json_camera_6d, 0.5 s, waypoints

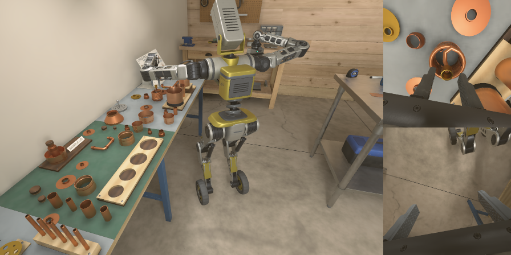R 459 -464 1437, 2 82 57, -96 17 -22, 110. L -289 -351 1549, 1 82 57, 100 -4 4, 42. Base. Camera 720, -2 -82 -57
{"right": {"position": [0.459, -0.464, 1.437], "rotation": [0.276, 0.542, -0.793, -0.961, 0.171, -0.217], "gripper": 0.110}, "left": {"position": [-0.289, -0.351, 1.549], "rotation": [-0.057, -0.566, 0.822, 0.998, -0.044, 0.039], "gripper": 0.042}, "base": [0.000, 0.000, 0.000]}

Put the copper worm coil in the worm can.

{"right": {"position": [0.458, -0.464, 1.437], "rotation": [0.276, 0.543, -0.793, -0.961, 0.171, -0.217], "gripper": 0.110}, "left": {"position": [-0.290, -0.337, 1.559], "rotation": [-0.058, -0.570, 0.819, 0.998, -0.047, 0.037], "gripper": 0.042}, "base": [0.000, 0.000, 0.000]}
